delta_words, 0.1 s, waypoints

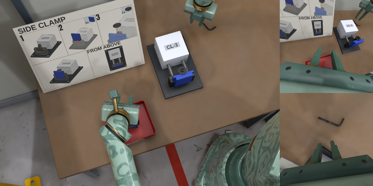R 220 1185 682, 0 100 0, 93 0 -36, 26. L -54 1072 329, 9 70 71, 99 0 -12, 30. Base. Camera 1273, 0 95 31, 100 0 0

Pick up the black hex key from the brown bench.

R right 21 down 15 away 43 ccw 36 L right 0 B500500500
